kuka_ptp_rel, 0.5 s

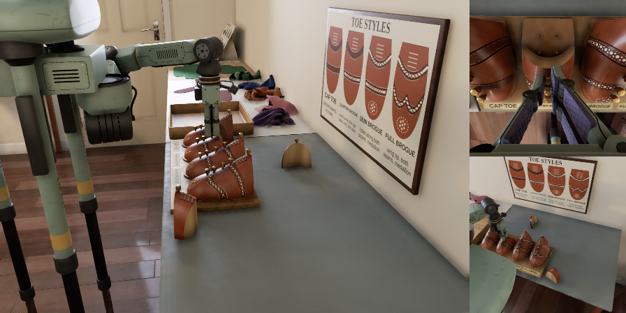R joints -101 101 69 132 68 97 -34, 501 177 909, 0 0 -100, 0 -100 0, 9. Torso joints 594. Base. Camera 405 -995 1312, 13 91 -39, 99 -15 -1

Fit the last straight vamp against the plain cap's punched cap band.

GRIP(26.2)
